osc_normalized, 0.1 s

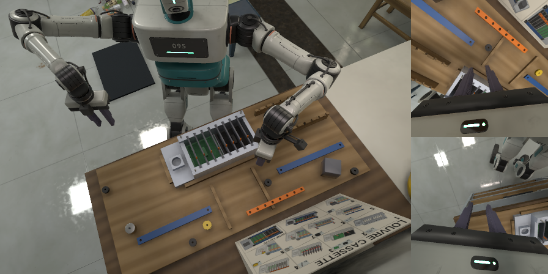R 391 -269 151, 0 0 -100, -13 99 0, 40. L 478 313 123, 1 -5 -100, 95 -30 2, 36. Base. Camera 843 216 1006, -43 -11 -89, -10 99 -7

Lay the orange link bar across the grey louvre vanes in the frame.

[0.000, 0.000, 0.000, 0.000, 0.000, 0.000, 0.38, 0.159, 0.081, -0.019, -0.023, 0.001, 0.266, 0.43, 0.000, 0.000, 0.000]
